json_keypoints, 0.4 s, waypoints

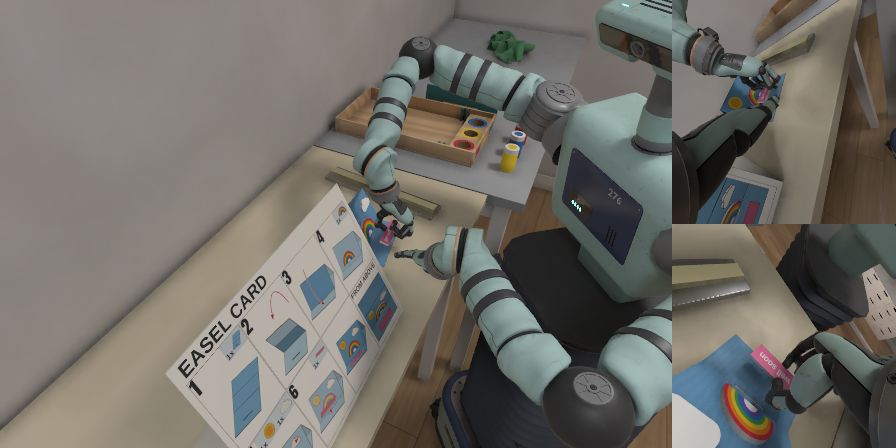R 420 -207 32, 26 -15 -95, -82 49 -30, 10, tips 15 23 91, 15 53 91, 5 38 53. L 399 -33 42, -1 5 -100, -25 97 5, 25, tips 46 -87 62, 23 -121 81, 4 -129 85. Base. Camera 690 540 737, -15 -74 -65, -98 20 0
{"right": {"points": [389.5, -188.2, 146.9, 432.4, -213.8, 36.8, 408.0, -199.3, 27.9], "thumb": [15.0, 22.9, 91.0], "index": [14.7, 53.0, 91.5], "middle": [5.3, 37.6, 53.1]}, "left": {"points": [400.3, -38.9, 161.6, 393.2, -11.6, 42.8, 404.6, -55.2, 40.7], "thumb": [46.3, -87.3, 62.1], "index": [22.7, -120.9, 81.1], "middle": [3.6, -129.0, 85.3]}, "base": [0.0, 0.0, 0.000]}

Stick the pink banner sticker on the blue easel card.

{"right": {"points": [391.3, -189.8, 139.9, 431.7, -212.2, 28.7, 415.2, -202.8, 22.6], "thumb": [14.7, 28.6, 88.1], "index": [15.9, 45.1, 88.3], "middle": [5.3, 37.7, 53.1]}, "left": {"points": [400.1, -39.7, 161.4, 392.9, -12.4, 42.6, 404.2, -55.6, 40.4], "thumb": [46.0, -87.4, 62.2], "index": [23.1, -120.2, 81.8], "middle": [3.6, -128.2, 86.2]}, "base": [0.0, -0.2, 0.000]}
